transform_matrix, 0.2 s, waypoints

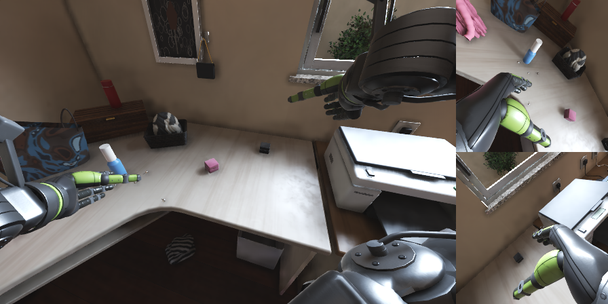R 337 -398 387, 84 0 -54, -12 -97 -19, 96, tips 15 -12 123, 21 106 124, 4 106 125, -13 107 122, -28 104 102. L 445 55 248, 36 -78 -51, -74 -57 36, 96, tips 15 12 123, 21 -106 124, 4 -106 125, -13 -107 122, -28 -104 102. Head -28 38. Camera 96 -42 528, 70 -37 -62, -47 -88 0
right matrix: 0.529 -0.121 0.840 0.337 -0.225 -0.974 0.002 -0.398 0.818 -0.190 -0.543 0.387; gripper: 0.096; thumb: 0.015 -0.012 0.123; index: 0.021 0.106 0.124; middle: 0.004 0.106 0.125; ring: -0.013 0.107 0.122; little: -0.028 0.104 0.102
left matrix: 0.573 -0.737 0.357 0.445 -0.249 -0.572 -0.781 0.055 0.780 0.359 -0.512 0.248; gripper: 0.096; thumb: 0.015 0.012 0.123; index: 0.021 -0.106 0.124; middle: 0.004 -0.106 0.125; ring: -0.013 -0.107 0.122; little: -0.028 -0.104 0.102
head: -0.490 0.663

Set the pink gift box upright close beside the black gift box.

right matrix: 0.500 -0.146 0.854 0.342 -0.336 -0.941 0.036 -0.405 0.798 -0.305 -0.519 0.380
left matrix: 0.573 -0.737 0.357 0.445 -0.249 -0.572 -0.782 0.055 0.781 0.359 -0.511 0.248
head: -0.484 0.666
